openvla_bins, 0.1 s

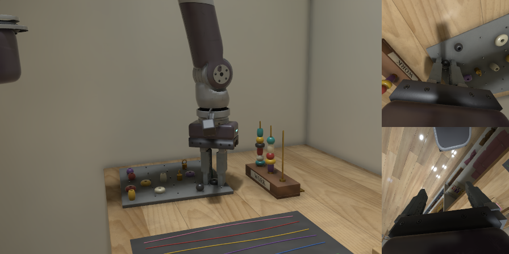R -228 50 141, 4 98 21, 49 -20 85, 94. L 51 110 752, 3 98 21, -94 -4 34, 20. Base. Camera 291, -4 -98 -21

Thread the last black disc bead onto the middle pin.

128 128 128 128 128 128 255 128 125 127 128 128 128 0 128 128 128
